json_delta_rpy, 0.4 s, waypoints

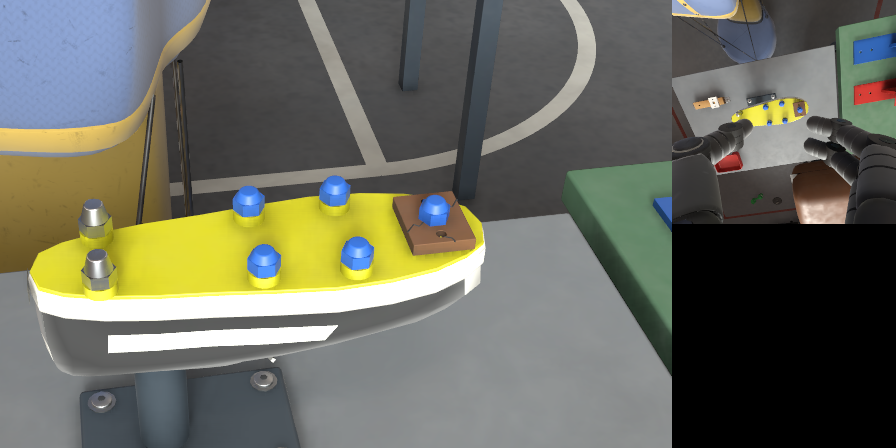R 444 383 396, 0 0 -100, 0 100 0, 67, tips 0 -53 177, 15 37 165, -15 37 165. Camera 995 378 568, -79 0 -61, -3 100 4

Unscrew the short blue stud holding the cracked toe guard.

{"arm": {"position": {"x": -36.0, "y": 37.3, "z": 0.2}, "rotation": {"roll": 0.0, "pitch": 0.0, "yaw": 5.1}, "grip": 0.24, "thumb": {"thumb_x": 0.0, "thumb_y": 19.4, "thumb_z": -18.0}, "index": {"index_x": 0.0, "index_y": -12.4, "index_z": -5.5}, "middle": {"middle_x": 0.0, "middle_y": -12.4, "middle_z": -5.5}}}
